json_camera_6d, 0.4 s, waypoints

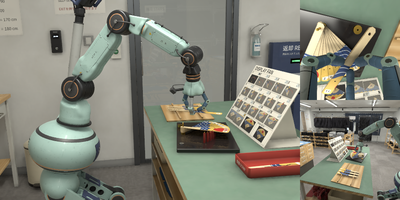R 195 53 1365, 10 92 38, 37 -39 84, 23, tips 0 -21 133, 16 10 132, -16 10 132. Base. Camera 452, -3 -97 -22
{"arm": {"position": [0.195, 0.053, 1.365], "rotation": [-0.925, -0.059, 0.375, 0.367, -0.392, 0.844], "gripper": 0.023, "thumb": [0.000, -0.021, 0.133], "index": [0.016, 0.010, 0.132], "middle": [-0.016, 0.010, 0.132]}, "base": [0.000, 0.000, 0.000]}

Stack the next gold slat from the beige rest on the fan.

{"arm": {"position": [0.200, 0.085, 1.276], "rotation": [-0.857, -0.088, 0.508, 0.501, -0.372, 0.781], "gripper": 0.008, "thumb": [0.000, -0.018, 0.132], "index": [0.015, 0.008, 0.131], "middle": [-0.014, 0.008, 0.131]}, "base": [0.000, 0.000, 0.000]}
